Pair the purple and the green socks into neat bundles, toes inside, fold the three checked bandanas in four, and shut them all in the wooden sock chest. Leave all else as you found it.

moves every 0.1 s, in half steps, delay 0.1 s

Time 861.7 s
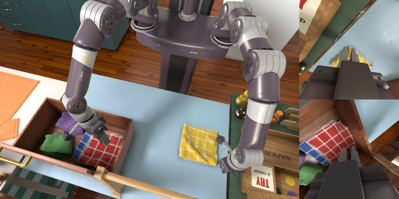C556 R461678319532592478576461449016e464580381 L583701301501600509406504465012e584595346

R495460510497494497500
R497480505
hold
hold
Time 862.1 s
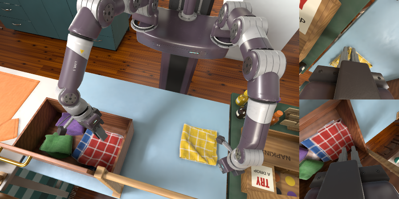C556 R460673320534591478577459451016e464577383 L583701301501600509406504465012e584595346

hold
R512492505500498500540
R529484509499496498500
R552474514499494496500
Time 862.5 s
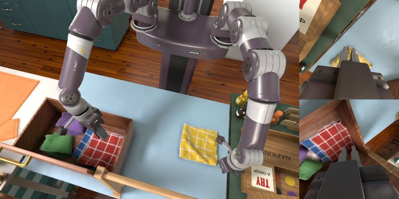C556 R462673321534591478577459452033e464576383 L583701301501600509406504465012e584595346

R570470516498490494500
R582472519498488494500
R588482522498486494500
R588496525498486494500
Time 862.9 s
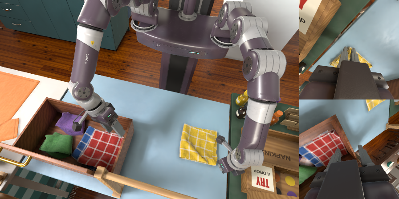C556 R479667325540589479579455459056e472567385 L583701301501600509406504465012e584595346

R586512526499488496500
R585526527499488496500
R584536530499488496500
R582544530499488496500
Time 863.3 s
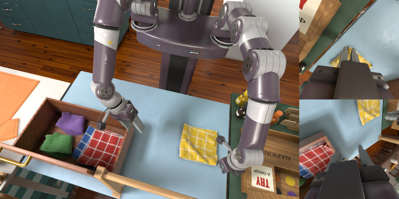C556 R497672330544588482581452467056e481567384 L583701301501600509406504465012e584595346

R582548527499488496500
R579550521497490497500
R578548514497490497500
R579546511499490498500
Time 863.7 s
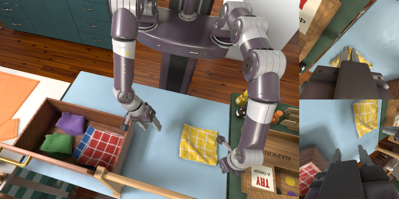C556 R514683335547587485583450474056e489573380 L583701301501600509406504465012e584595346

R580546510499492498500
R579548506499492498500
R576552503500494500500
R574554497500494500500
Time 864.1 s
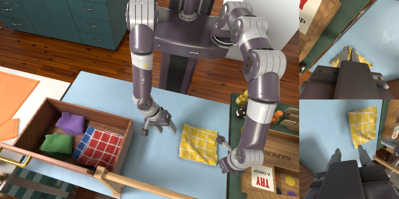C556 R529692336548587488584450478056e497579378 L583701301500600509406503465012e584595346

R571554494499494498500
R562556492e543558479 Le500506500
R553556491
R539544493
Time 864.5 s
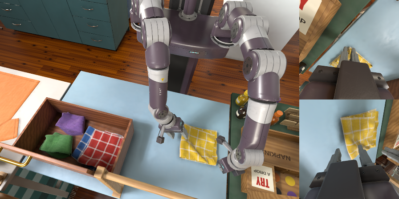C556 R545706335548587490585451481056e510594373 L583701301500600509406503465012e584595346

R523526493
R509510498
hold
hold
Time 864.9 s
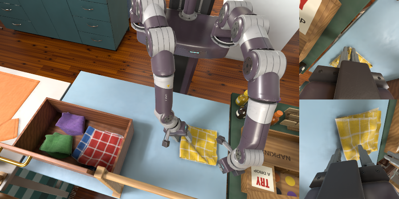C556 R548710334549587489585450481056e512598373 L583701301500600509406503465012e584595346

R498498501
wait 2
R497498503
hold
R497498503
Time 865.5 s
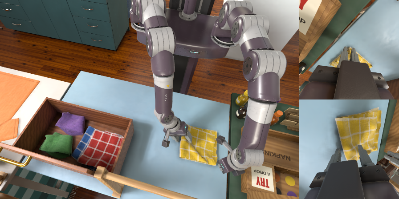C556 R548710334549587489585450481056e512598373 L583701301500600509406503465012e584595346

hold
hold
R498502501
R498504501
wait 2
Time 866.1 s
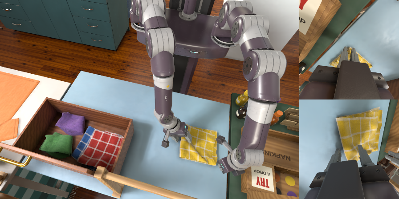C556 R548711334549587489585450481056e512599373 L583701301500600509406503465012e584595346

hold
R498500504
hold
R500500503
hold
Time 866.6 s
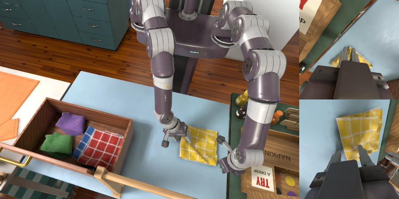C556 R547711334549587489585450481056e512599373 L583701301500600509406503465012e584595346

hold
R500502503
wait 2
R500498503
R500496503
R506494500
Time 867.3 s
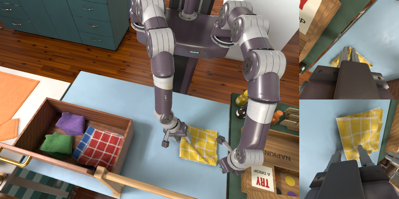C556 R548711334548587489585450481056e512599373 L583702301500600509406503465012e584595346

R510494499
hold
R501498502
hold
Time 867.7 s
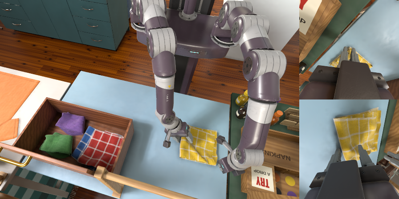C556 R549710334549587489585450481056e513599373 L583701301500600509406503465012e584595346

hold
R501500502500500500493
R504504502
R505506503500500500493
R504506505
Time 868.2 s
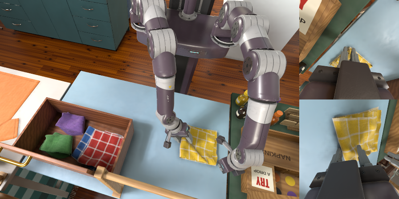C556 R550711333548587489585450481042e513600373 L583701301500600509406503465012e584595346

R503504503499500498493
R504504502
R504504502500500500493
R507506502
